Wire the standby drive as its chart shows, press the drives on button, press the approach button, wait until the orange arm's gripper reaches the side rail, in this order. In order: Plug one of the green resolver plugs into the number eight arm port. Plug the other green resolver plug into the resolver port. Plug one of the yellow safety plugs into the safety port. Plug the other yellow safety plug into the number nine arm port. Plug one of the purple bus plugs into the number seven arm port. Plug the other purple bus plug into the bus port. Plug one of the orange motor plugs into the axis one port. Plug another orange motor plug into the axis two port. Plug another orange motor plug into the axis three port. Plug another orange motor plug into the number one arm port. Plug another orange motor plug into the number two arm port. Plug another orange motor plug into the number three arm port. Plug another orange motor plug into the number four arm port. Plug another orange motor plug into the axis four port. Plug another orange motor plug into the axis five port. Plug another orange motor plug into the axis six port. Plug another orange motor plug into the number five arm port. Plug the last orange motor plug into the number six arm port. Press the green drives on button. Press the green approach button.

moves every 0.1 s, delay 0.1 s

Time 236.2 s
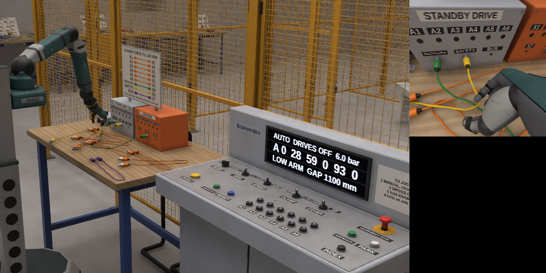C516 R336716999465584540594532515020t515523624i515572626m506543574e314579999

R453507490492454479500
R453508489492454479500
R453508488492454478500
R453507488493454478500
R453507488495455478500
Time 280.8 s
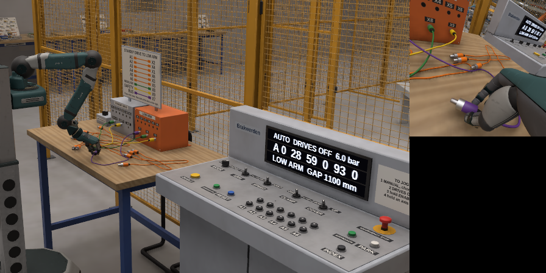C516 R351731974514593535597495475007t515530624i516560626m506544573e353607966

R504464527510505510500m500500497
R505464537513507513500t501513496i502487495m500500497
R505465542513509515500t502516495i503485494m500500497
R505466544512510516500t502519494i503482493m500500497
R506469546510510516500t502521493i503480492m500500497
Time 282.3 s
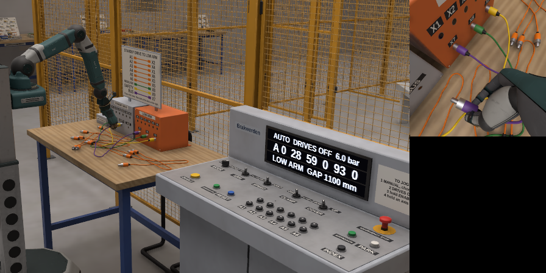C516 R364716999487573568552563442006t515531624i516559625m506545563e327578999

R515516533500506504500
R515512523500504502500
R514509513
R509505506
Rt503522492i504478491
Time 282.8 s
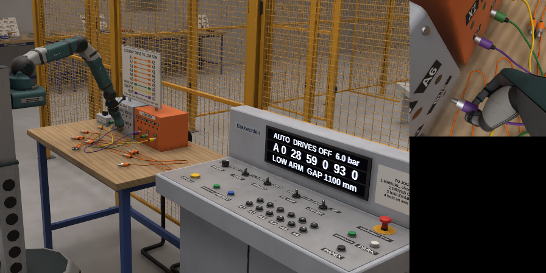C516 R371723999489573568542565437006t515531624i516559625m506545563e328592999

Rt502515496i502486495
Rt502511497i502489496
hold
R503500501501502500500
R506499502502504500500
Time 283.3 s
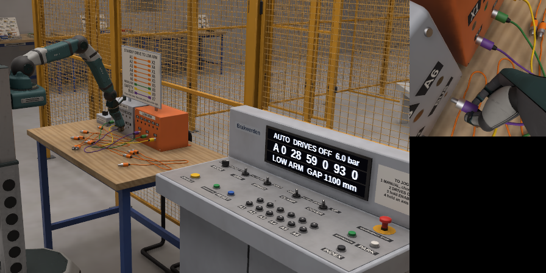C516 R372723999489572568542565437007t516530624i516560625m506545563e328593999

R505499502
R502500501
R500500500500500500500
hold
R500500500
R501501501501500499500
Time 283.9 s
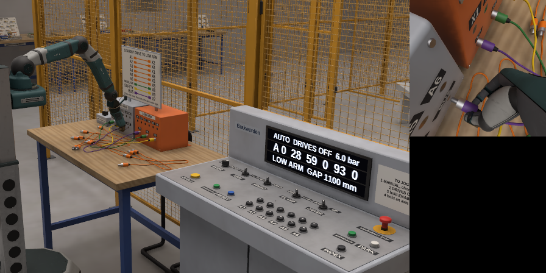C516 R373723999491571569541566437007t516531624i516560625m506545563e328594999

R502501502502499498500
R503500502502499498500
R505500503501500499500
hold
hold
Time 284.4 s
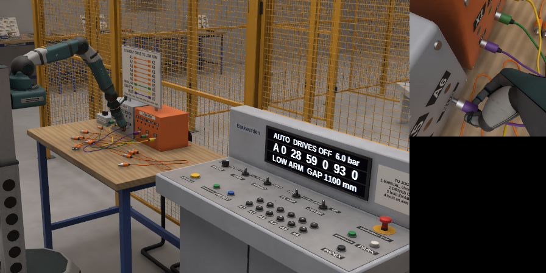C516 R375723999493570571543566439007t515531624i516560625m506545563e328595999

hold
hold
R502499502t502514496i502486496
R504498505t503517495i503483494
R505498506t503519494i503481493
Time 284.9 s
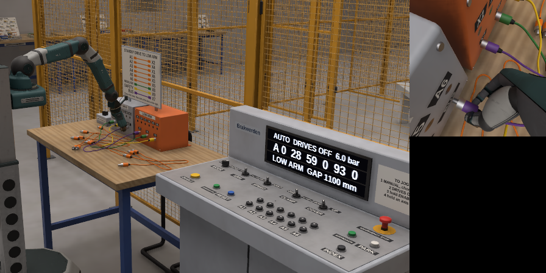C516 R375723999493570571543566438007t515531624i516560625m506545563e329595999

R506498506t504523492i504477490
R506499506t503526490i505473488
R508499507t504529488i505469485
R509498508t506531486i503466482
R508499508t509534483i506463479
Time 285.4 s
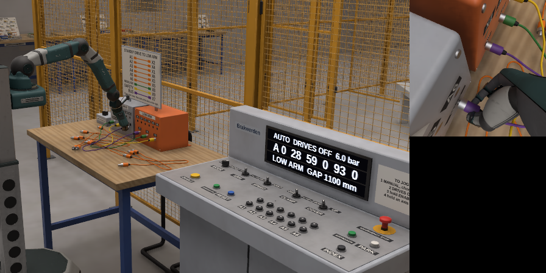C516 R377723999493570571542566438005t512533624i516560626m506545563e329596999

R505500506i507465480
R505499505
R502499503t510533484
R499499501
R498500499
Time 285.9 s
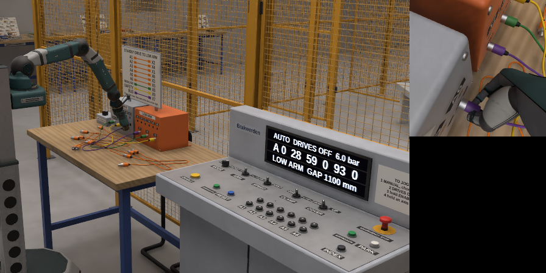C516 R378723999492570571542566438004t513533623i516559625m506545563e329597999

R497500497
R497500498
R497500498
hold
hold
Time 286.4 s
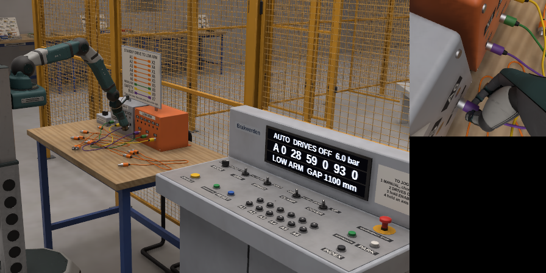C516 R377723999493570571543566439005t515532624i517560625m506545563e329596999

hold
R499500499t506527489i505472487
R500500499t502510498i501490497
Rt500499500i500501500
Rt501497500i501503500
R498496495t500496500i500505500
R497491489500501500500t500493500i499508500m500498503
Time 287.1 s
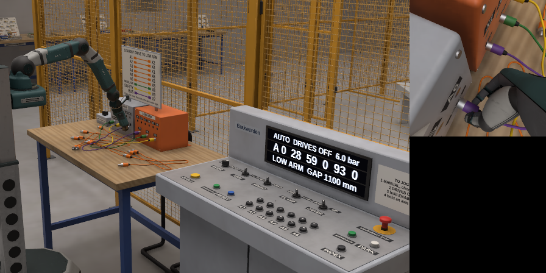C516 R377723999493570571543566439009t515530624i516562626m506545563e329596999

R495484483t500495500m500499504
R490480480500497498500t500498500i499504500m500499508
R477478488500485493500m500499507
R464480501500473489500i500499499m500500506
R457488519500464485500m500499503
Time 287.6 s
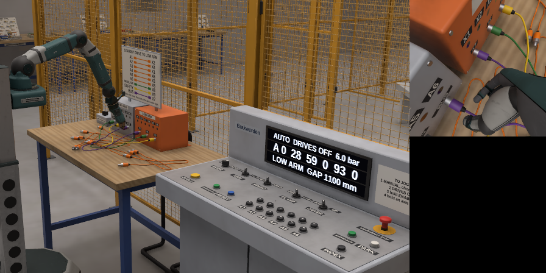C516 R371714999490570570551564443017t515524624i515570626m507543570e327584999

R456497532499460483500i500499500m500500502
R455500539499459482500m500500502
R454500540499459481500
R453500540500460479500
R452501540500460478500
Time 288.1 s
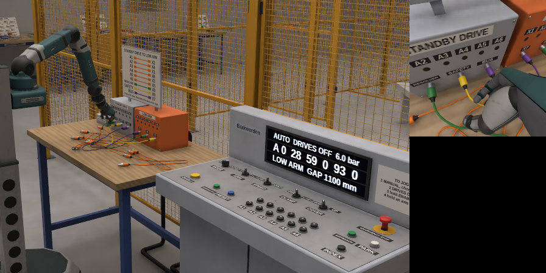C516 R347712999468579552592539498016t515525624i515569626m507543574e316580999

R452504541500461477500
R457509541501462476500
R479520537501471479500
R505528534501482483500
R527522534501493491500
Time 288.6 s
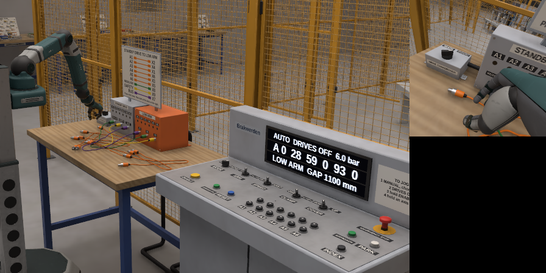C516 R328717999476592530580501560016t515525624i515569626m507543574e304589999

R537509533501500497500
R526501521501502499500
hold
R503500500
hold
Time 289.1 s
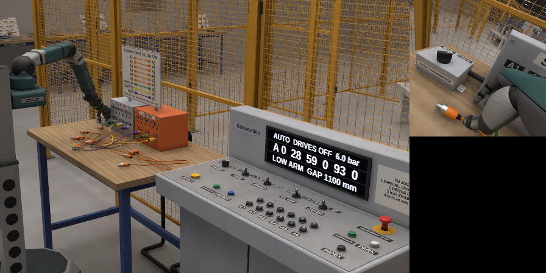C516 R339722999482594530576494565016t515525624i515569626m507543574e307602999

R501502501
R496510507499501503500
R492519514498502505500
R492524514499501504500
R493523510500501503500
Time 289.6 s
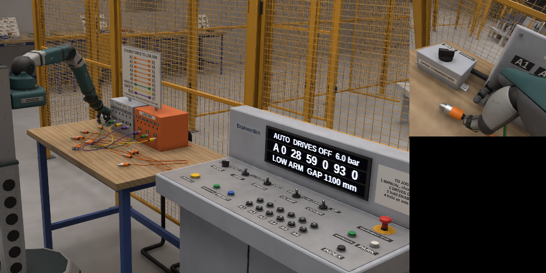C516 R338727999479593529577498564016t515525624i515569626m507543574e307608999

R496519506
R498514503
R499508501
hold
hold
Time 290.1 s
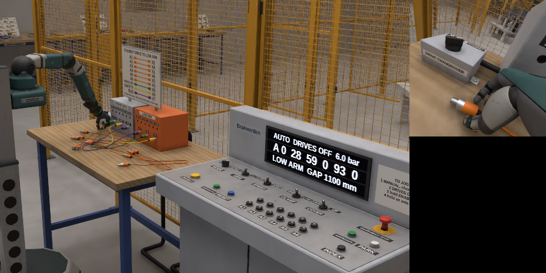C516 R335736999477593529578500563016t515525624i515569626m507543574e305618999

R500501500t500505500i500494500
hold
Ri500494500
Rt500505500i501493500
Ri501494500
R500500499t499502500
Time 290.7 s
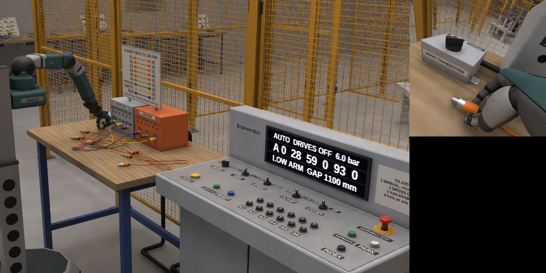C516 R335736999477593529578500563009t516529624i516562626m507543574e305618999

R500491499t500509497i501490496m500500499
R500479499500501501500t501518494i503481492m500500497
R500466495500505505500t502516495i502485494
R498460487500511510500t502512496i502490496m500500497
R497465477500522518500t502513496i502488496m500500497
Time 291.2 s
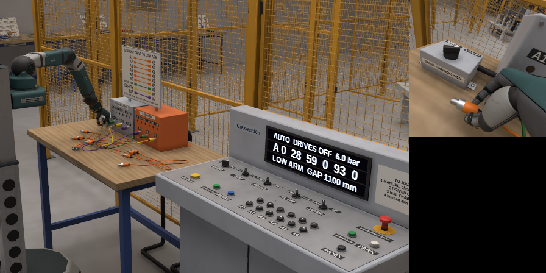C516 R335728999475592530580502560006t515530624i516559625m507543572e305609999

R496473468500531525500t502515495i503485494m500500497
R495479464500536527500t502518494i503482493m500500497
R495481466499538527500t502520494i503480492m500500497
R498481476498539526500t503522492i503478490m500500497
R503481486498539524500t504524491i503475489m500500497
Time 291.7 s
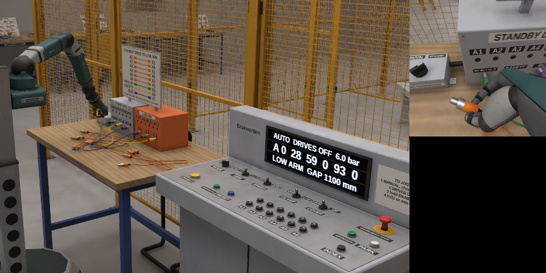C516 R332712999461577550591540510006t515531624i517559625m507543568e306587999

R506481495497540523500t504524491m500500497
R509482502496540521500i505476489
R514490508496537517500m500501498
R518499512496531513500
R517508512497519508500
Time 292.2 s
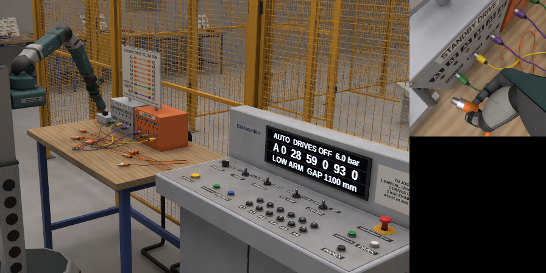C516 R337703999478566572553570452005t515531624i516559625m507544564e305580999

R514513510
R508509505500501500500
Rt503518494i503482493m500501499
Rt502510497i502489496
hold
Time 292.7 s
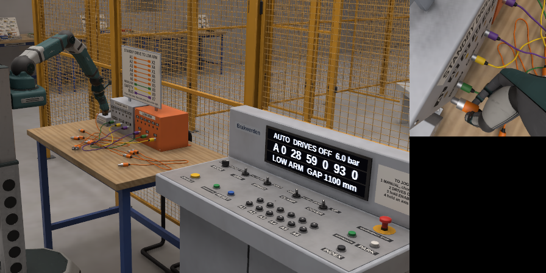C516 R343707999486567573539571442006t515531624i516559625m507545563e307588999

R501500500501501500500
R504500502502503499500
R506500504504504499500
R505501503503503499500
hold
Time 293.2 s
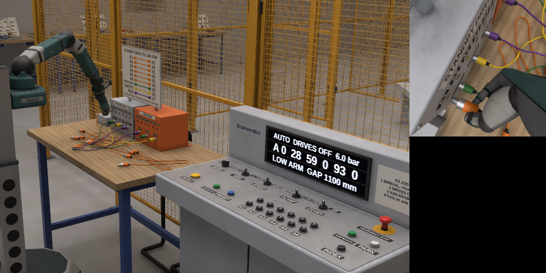C516 R344707999489564576538573443007t516530624i516560625m507546562e308588999

hold
R500499500
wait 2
R501500501499500500500
R502500502498500501500
R504500502
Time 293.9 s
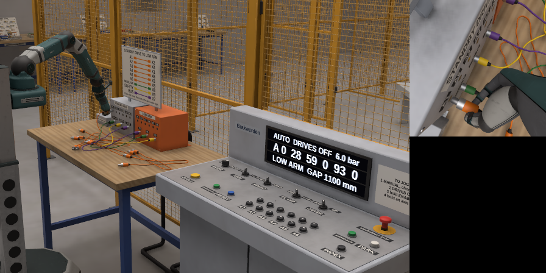C516 R345707999490564576538573443007t516530624i516560625m507546562e308589999

R504499503
R503499502
hold
hold
hold
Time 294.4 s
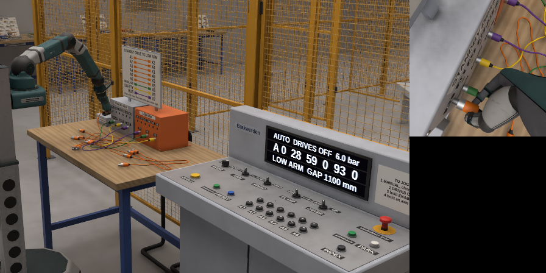C516 R346707999489565575537573442007t515530624i516560625m507546562e308590999

R502499503t503513497i502487496m500499501
R503498505t504521493i504480492
R505498505t505526490i505475489
R507499506t505528488i505470485
R507499507t504531486i505467482
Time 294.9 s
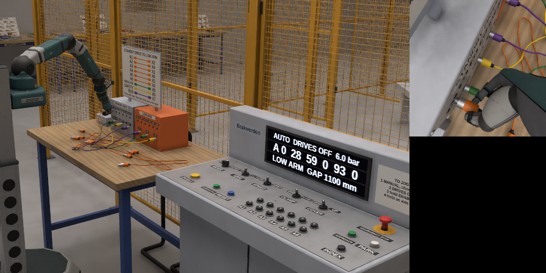C516 R347707999489565575537573442006t516532624i517560626m507545563e308591999

R508499507t506534484i508464480
R509498508
R509498508501500499500
R507498507m500501499
Rt506533484
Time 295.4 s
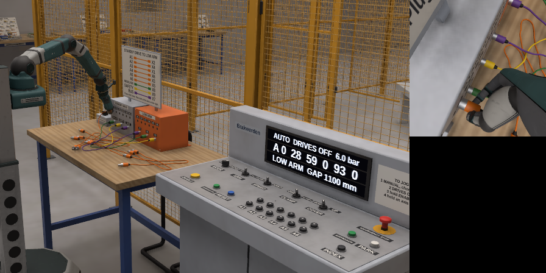C516 R349707999489566574537572442004t513533623i515560625m507545563e309594999

R504498504
R501498502
R499499500
R498499498
R498499498
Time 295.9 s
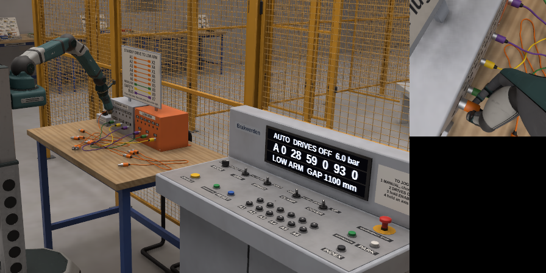C516 R349707999489565575537573442005t514533623i515561625m507546562e309593999

R499499499500500500500
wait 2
Rt502518494i504480493
R500499500t499500500i500499500
Rt500498500i499502500
R501499500t500496500i499503499
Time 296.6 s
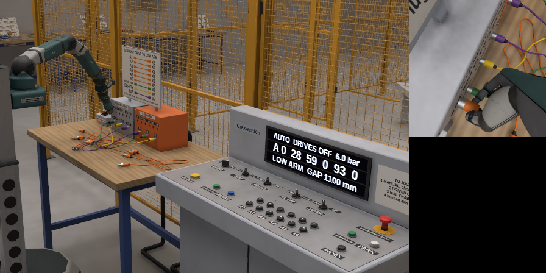C516 R348707999489565575537573442007t515532624i516562626m507546562e309592999

R500496495t500493500i499506499m500500502
R498492489t500493500i499507499m500497504
R495485481500498499500t500496501i499505500m500499506
R492481476500494497500i500501500m499500506
R485484473500480493500m499500506
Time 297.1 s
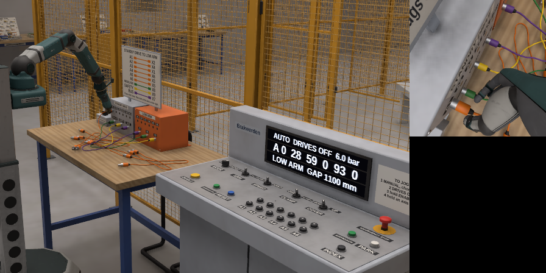C516 R347702999488565575540572443017t515525624i515570625m507544567e309586999

R479492471499466487500m500500506
R480506470498459483500m500499504
R482518470497456481500m500500502
R484524472496455479500m500500501
R484525472495455478500
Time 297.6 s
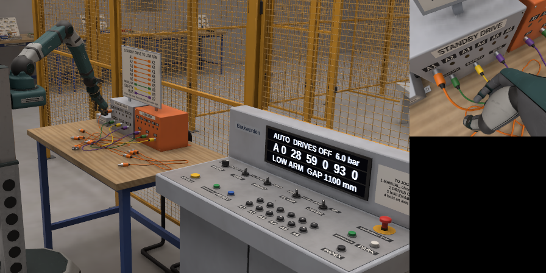C516 R336704999463575555584552485016t515525625i515569625m506543573e308575999

R483524472495456477500
R482524472495456476500
R481524472494456475500
R480524473493457474500
R480524473493458474500
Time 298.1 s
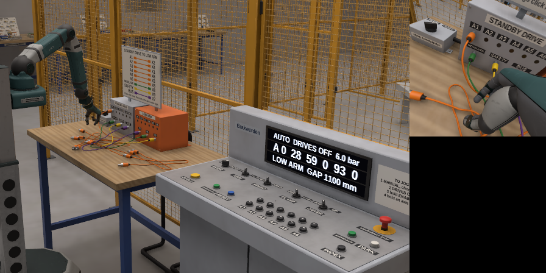C516 R328718999473595515581514556017t515525625i515569625m506543574e309579999

R481522475493461475500
R488514484496476484500
R495505495499492494500
R499500500
hold
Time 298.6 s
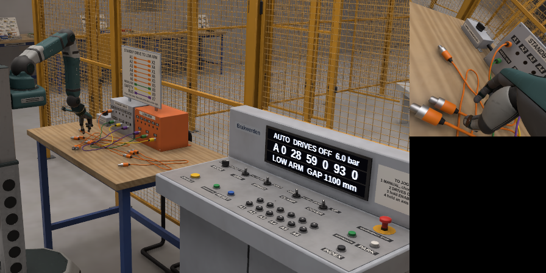C516 R322726999499600501550499586016t515525625i515569625m506543574e308586999

R498501501499498500500
R489504508497489495500
R480508514496480491500
R480512512497483493500
R486513507499492497500
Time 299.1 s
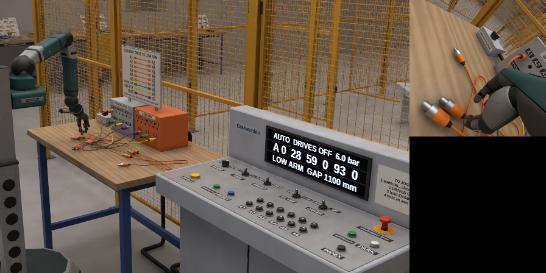C516 R317728999507600497533500594016t515525625i515569625m506543574e305587999

R493511503500497499500
R497507501
R498504498
R498503496
R498504495
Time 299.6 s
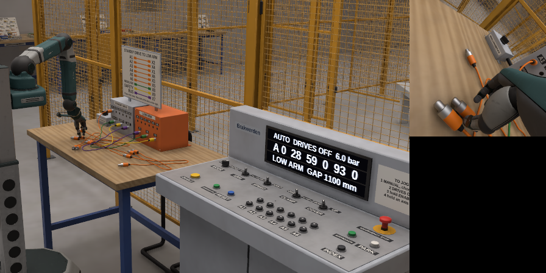C516 R314733999509600497528500596016t515525625i515569625m506543574e303592999

R499504495
R499505497
R500505500
R500503501
R500501500
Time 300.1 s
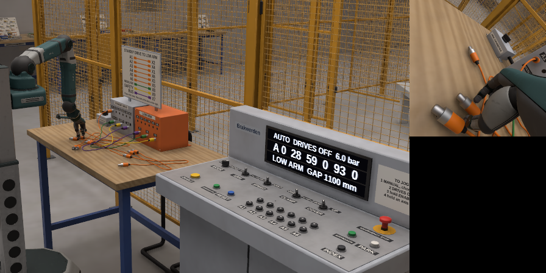C516 R314735999509600497529500596016t515525624i515569625m506543574e303594999

hold
hold
R500501500t501506500i500496500
hold
Ri500495500
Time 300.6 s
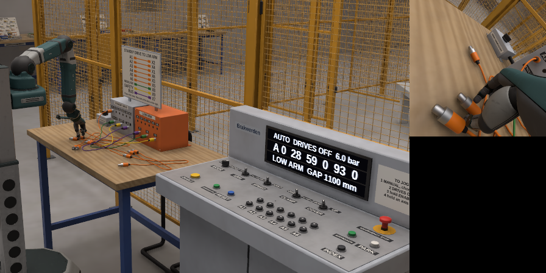C516 R314736999509600497529500596013t515527625i515568625m507543574e303595999

Rt500505500i500495500
Ri500495500
R501500500501502501500t499502500i500497500
R502500501503512508500t500503499i501496499
R504500501506523514500t500508497i501493497m500500498
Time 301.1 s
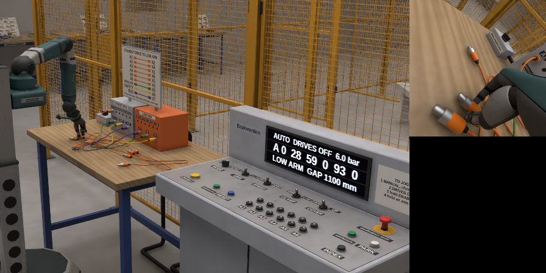C516 R314736999507600498532500595007t515531625i515563626m507543574e303595999

R505500501509527517500t502511497i502490497m500500497
R505500500511528516500i501491497m500500497
R505501499514527515500i501490497m500500497
R505501498516526515500m500500497
R504502497519525514500t501510497m500500497
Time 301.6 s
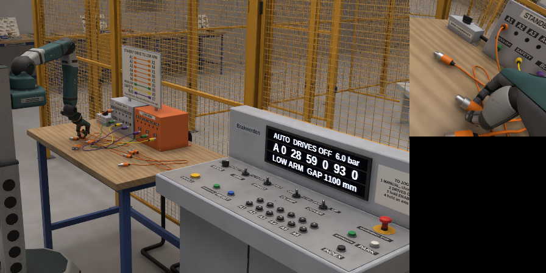C516 R315736999481595523574499567006t515532624i515562625m507544570e306598999

R503503496521523513500
R503503496523521513500m500500497
R503503496523519512500
R502502497516511507500
Rt502509497m500500497
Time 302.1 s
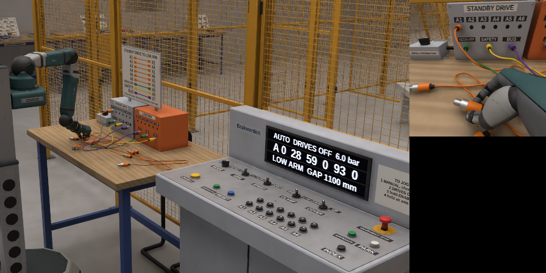C516 R317736999477573565594500534005t515533624i515562625m507544566e309612999

hold
R500501500500500500500t502508498i501492498m500501498
R500500500t502505499i501495499
R500494499t502509498i501491498
R500485500t502511497i501489497
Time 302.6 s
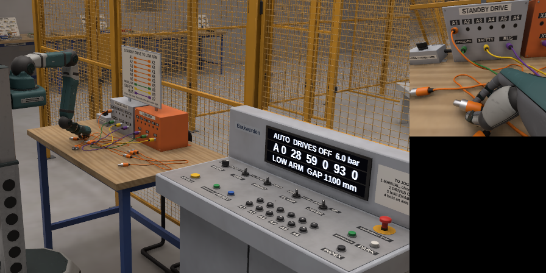C516 R317736999477571567595500532006t515533624i515563625m507545563e310614999

R504475504500503505500i502489497
R509469508500508511500t502511497i502488497
R516470515499514519500t502513496i502487496m500500499
R522473521498521527500
R525475525498525530500t502516495i502484495
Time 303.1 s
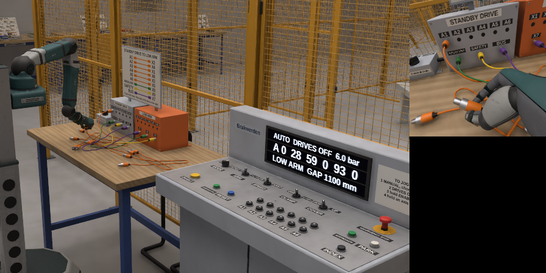C516 R322722999473566570596521517005t515533624i515562625m507545563e310598999

R526475525497527529500t502519493i503482493
R527475525496528528500t503521492i504479492
R526475525495530527500t503523491i504477491
R526475526494531525500t503525490i504476490
R526476527493531523500
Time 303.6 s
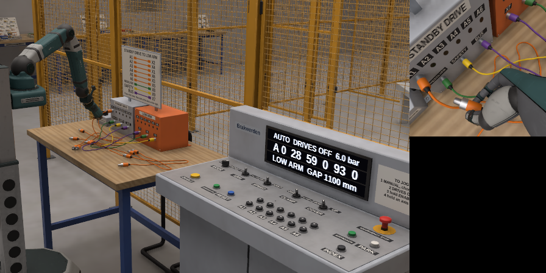C516 R336708999481557580567567468004t516534624i515562625m507545562e308579999

R526485525493527518500
R525499522495519512500
R521510517497511506500
R515513511
R508509505500501500500
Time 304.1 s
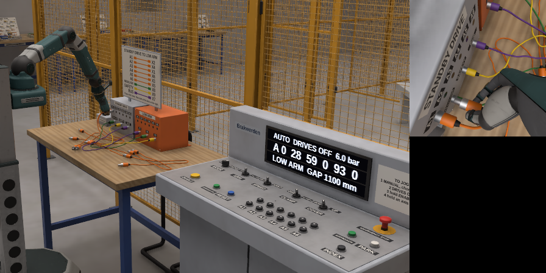C516 R349706999497561579533575443004t516534624i516562625m507545562e309582999

R503504501
hold
R501500499
hold
hold
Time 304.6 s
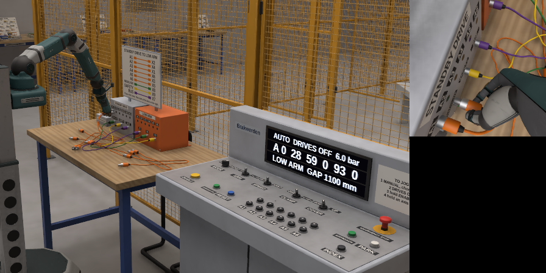C516 R350707999497561579533575443004t516534624i516562625m507545562e311585999

R503499502499500500500
R506498505
R505499504499499500500
hold
R500500500500500500500
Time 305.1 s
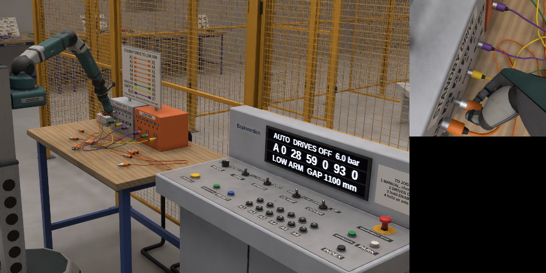C516 R352707999496562578533575442004t516534624i516562625m507545562e311586999

hold
hold
R501499501
R502499502
R503499503
R504500503
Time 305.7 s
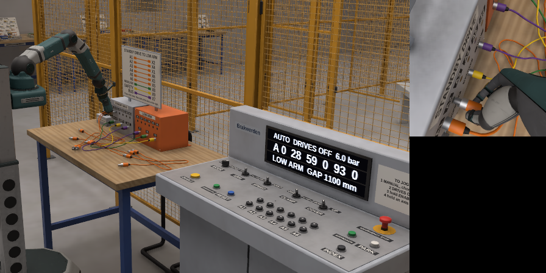C516 R352707999496562578533575442004t516534624i516562625m507545562e311586999

R503500502t504524491
hold
hold
R502499502
R504499504t505532485i506467484
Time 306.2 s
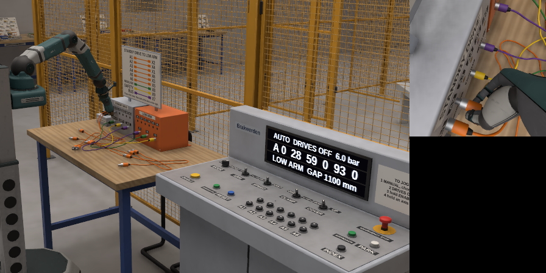C516 R353707999496562578533575442004t516534624i516562625m507545562e312587999

R506499505t505534483i507466482
R507499506t506535482i507464481
R507499506
R507499507
R508498508
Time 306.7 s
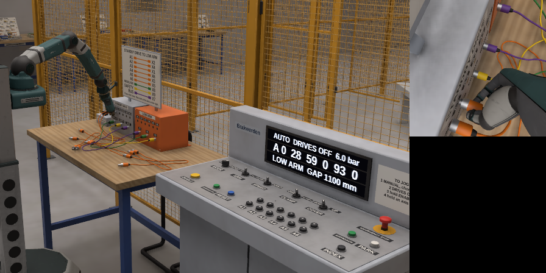C516 R355707999496563578533574442003t514535623i515562625m507545562e312589999

R509498508
R508499506501500499500
Rt506534483
R504498504
R501498502
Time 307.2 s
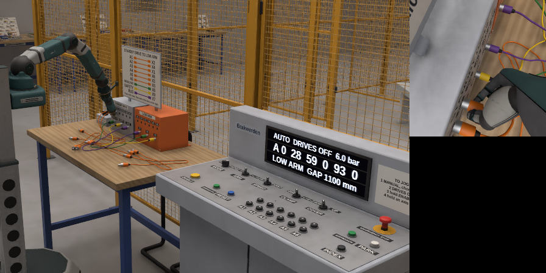C516 R356707999496563578533574442003t513536623i515563626m507545562e313590999

R499499500
R498499498
R499499498
R500500498500500500500
hold
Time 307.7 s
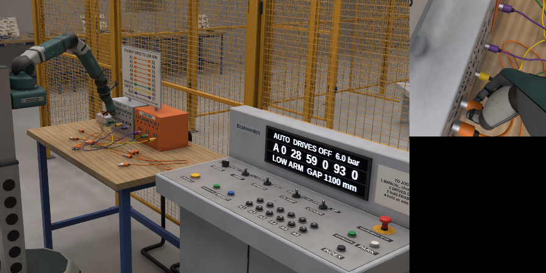C516 R355707999497562579533575442003t515535623i516562626m507545562e312589999

R500499499
hold
Rt504533484i507465482
Rt502517494i503482494
R501500500t500499500i501500500
Rt500498500i500502500
Rt500496500i499504500
